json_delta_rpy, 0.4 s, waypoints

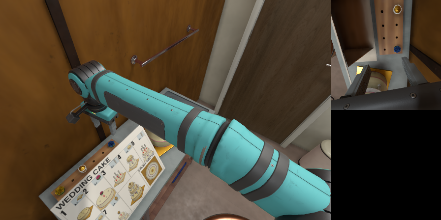R 749 -36 252, 3 -1 -100, 99 15 3, 64. Camera 372 174 763, 35 -59 -72, -83 -56 6

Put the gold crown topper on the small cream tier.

{"arm": {"position": {"x": 44.5, "y": 92.3, "z": -96.7}, "rotation": {"roll": 0.5, "pitch": 1.5, "yaw": -6.0}, "grip": 0.51}}
